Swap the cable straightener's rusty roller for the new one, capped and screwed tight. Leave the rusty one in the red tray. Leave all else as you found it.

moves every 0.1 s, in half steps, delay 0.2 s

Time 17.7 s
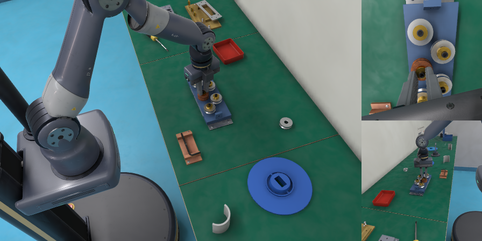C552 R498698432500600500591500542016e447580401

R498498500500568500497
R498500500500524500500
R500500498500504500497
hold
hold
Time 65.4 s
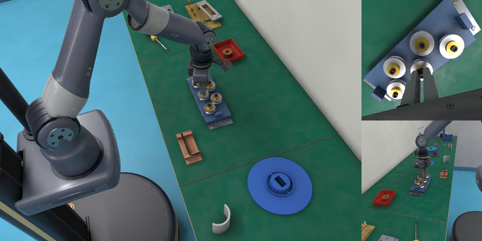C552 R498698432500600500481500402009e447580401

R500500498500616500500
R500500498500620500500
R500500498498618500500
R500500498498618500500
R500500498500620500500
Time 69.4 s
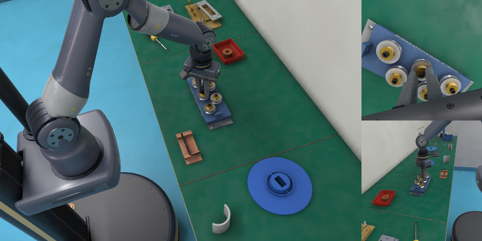C552 R498698432500600500405500532017e447580401

R498498500502384500500
R500498498500382498500
R498498498500380498497
R498500498500382500500
R498498498500388500497
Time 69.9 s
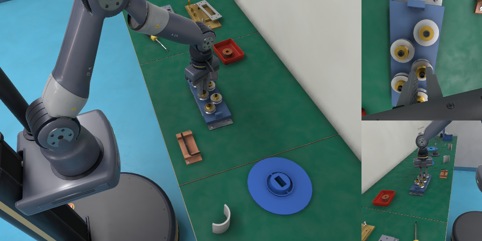C552 R498698432500600500429500430016e447580401

R500498498502432500500
R498498498502476500497
hold
hold
R498500498500550500500
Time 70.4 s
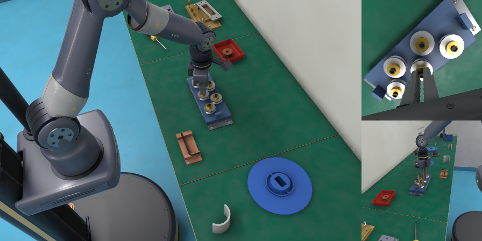C552 R498698432500600500486500401009e447580401

R498500498498600500500
R498500498498618500500
R498500498500620500500
R498500498500620502500
R500500498500618502500
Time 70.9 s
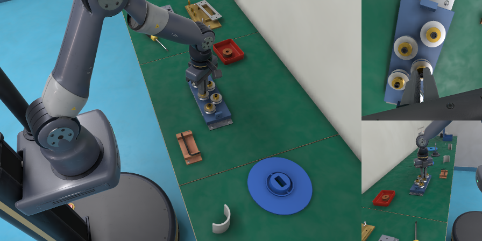C552 R498698432500600500426500433009e447579401

R500500498500618500500
R500500498500620500500
R500500498500620502500
R500500498500620502500
R500500498498618500500
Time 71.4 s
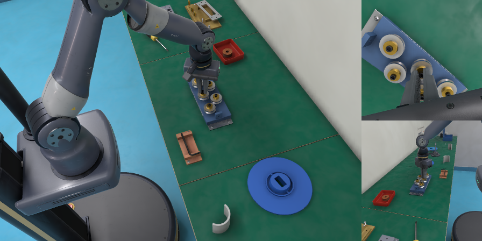C552 R498698432500600500407500537009e447579401

R500500498498618500500
R500500498500618500500
R500500498500618500500
R500500498500616500500
R500500498500620500500
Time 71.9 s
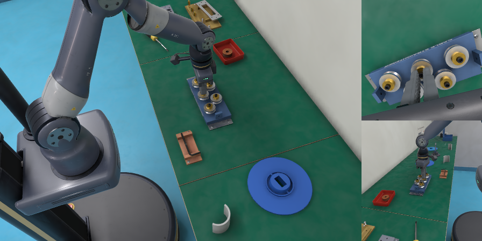C552 R498698432500600500492500600009e447580401

R500500498500618500500
R500500498500620500500
R500500498500620500500
R500500498500620500500
R500500498500618502500
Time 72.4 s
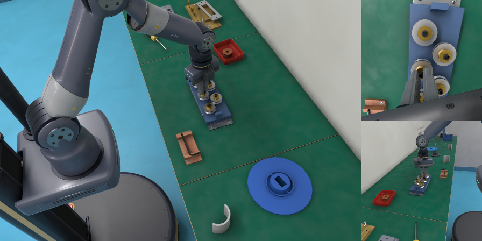C552 R498698432500600500586500551009e447580401

R500500498500620502500
R500500498498618500500
R500498498498600500508
R500498498500520500500
R498498498500432500500
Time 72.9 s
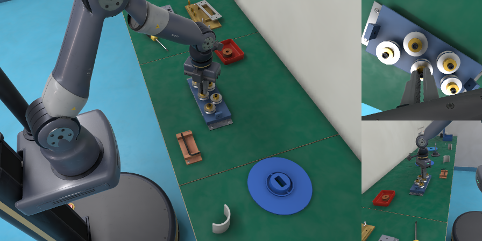C552 R498698432500600500585500447009e447580401

R498500498500390498500
R498500500502380498500
R498498500502382500500
R500498498500382500500
R500498498500382500500
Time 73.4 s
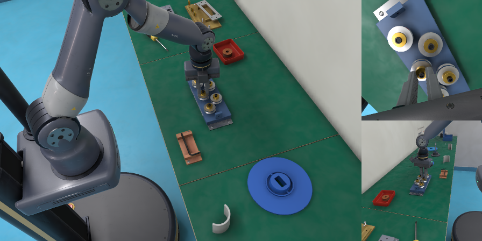C552 R498698432500600500599500514017e447580401

R498498498500382500500
R498498498502382500500
R498500498502380500500
R500500498500382498500
R500498498500382498500
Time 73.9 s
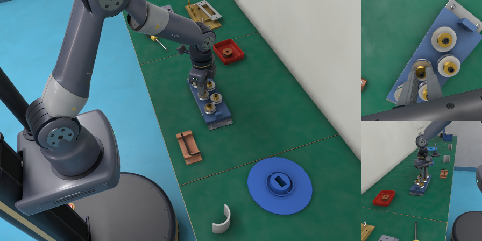C552 R498698432500600500531500595017e447580401

R498498500502382500500
R498498498502382500500
R500500498500380500500
R500498498500384498500
R498498500500384498500
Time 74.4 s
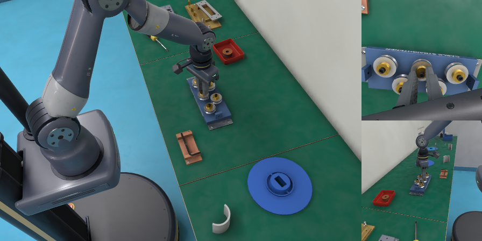C552 R498698432500600500428500569017e447580401

R498498498500382500500
R498500498500382500500
R500500498502382500500
R500498498502382500500
R500498498500380498497
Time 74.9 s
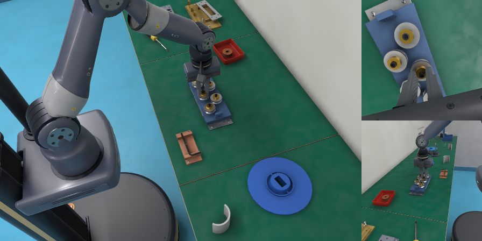C552 R498698432500600500406500467017e447580401

R498498500500382498500
R498498500500390500500
R498498498502430500497
R498500498502474500500
R500498498500496500497
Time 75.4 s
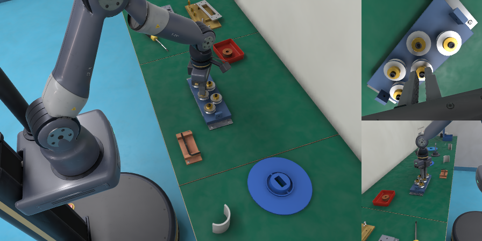C552 R498698432500600500481500402011e447580401

hold
R500498498
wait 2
R500498498500550500500
R500498498500600500500
R500498498500618500500
